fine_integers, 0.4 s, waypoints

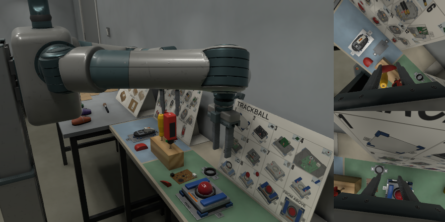R 574 -294 132, 0 0 -100, 0 -100 0, 60. L 525 24 184, 1 -1 -100, 79 -62 1, 51. Base. Camera -13 -1050 656, 41 84 -36, 89 -45 -3
57434,-29365,13194,-31394,19,-20,6040,52502,2392,18375,28190,13693,56,5104,0,0,0

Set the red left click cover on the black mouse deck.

57435,-29379,13184,-31408,21,-20,6040,50330,18248,12735,23858,20366,-15,4866,-5,-10,3
